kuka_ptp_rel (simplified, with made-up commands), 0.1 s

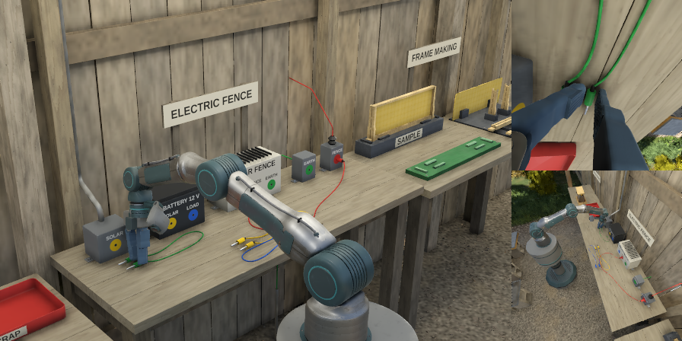R joints 18 67 47 13 79 -93, 710 -162 21, -14 28 -95, -93 29 22, 20. Torso joints 166. Base. Camera -385 1313 1111, 40 -82 -40, -90 -43 0

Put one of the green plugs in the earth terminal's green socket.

PTP_REL {A1 -0.03, A2 0.35, A3 -0.39, A4 0.03, A5 0.01, A6 0.04}
GRIP(18.0)
